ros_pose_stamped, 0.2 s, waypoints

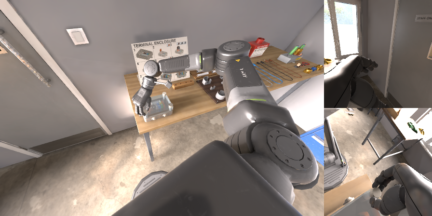R 406 -156 89, 0 -1 -100, -34 94 -1, 17, tips 15 30 124, 23 63 125, 6 62 125, -10 43 56, -22 42 51. L 294 444 449, 74 -9 -66, -40 -86 -33, 96, tips 15 12 123, 21 -106 124, 4 -106 125, -13 -107 122, -28 -104 102. Base. Head -32 50. Camera 59 -40 555, 53 -34 -78, -54 -84 1
right_pose: {position: {x: 0.4058, y: -0.1558, z: 0.0895}, orientation: {x: 0.174, y: -0.985, z: 0.003, w: 0.000}}
right_gripper: {position: 0.0174}
right_thumb: {thumb_x: 0.0152, thumb_y: 0.0300, thumb_z: 0.1241}
right_index: {index_x: 0.0235, index_y: 0.0627, index_z: 0.1254}
right_middle: {middle_x: 0.0059, middle_y: 0.0621, middle_z: 0.1247}
right_ring: {ring_x: -0.0100, ring_y: 0.0430, ring_z: 0.0561}
right_little: {little_x: -0.0219, little_y: 0.0417, little_z: 0.0506}
left_pose: {position: {x: 0.2943, y: 0.4440, z: 0.4486}, orientation: {x: -0.874, y: 0.259, z: -0.405, w: 0.068}}
left_gripper: {position: 0.0960}
left_thumb: {thumb_x: 0.0150, thumb_y: 0.0120, thumb_z: 0.1231}
left_index: {index_x: 0.0211, index_y: -0.1056, index_z: 0.1242}
left_middle: {middle_x: 0.0040, middle_y: -0.1062, middle_z: 0.1253}
left_ring: {ring_x: -0.0126, ring_y: -0.1069, ring_z: 0.1215}
left_little: {little_x: -0.0282, little_y: -0.1044, little_z: 0.1022}
base: {forward: 0.0000, left: 0.0000, turn_left: 0.000}
head: {pan: -0.565, tilt: 0.881}

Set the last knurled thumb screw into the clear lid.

right_pose: {position: {x: 0.4034, y: -0.1560, z: 0.0895}, orientation: {x: -0.173, y: -0.985, z: 0.000, w: -0.001}}
right_gripper: {position: 0.0024}
right_thumb: {thumb_x: 0.0156, thumb_y: 0.0440, thumb_z: 0.1201}
right_index: {index_x: 0.0222, index_y: 0.0545, index_z: 0.1231}
right_middle: {middle_x: 0.0059, middle_y: 0.0564, middle_z: 0.1225}
right_ring: {ring_x: -0.0102, ring_y: 0.0428, ring_z: 0.0560}
right_little: {little_x: -0.0213, little_y: 0.0412, little_z: 0.0509}
left_pose: {position: {x: 0.2946, y: 0.4444, z: 0.4477}, orientation: {x: -0.875, y: 0.259, z: -0.404, w: 0.070}}
base: {forward: 0.0001, left: -0.0002, turn_left: 0.000}
head: {pan: -0.551, tilt: 0.879}
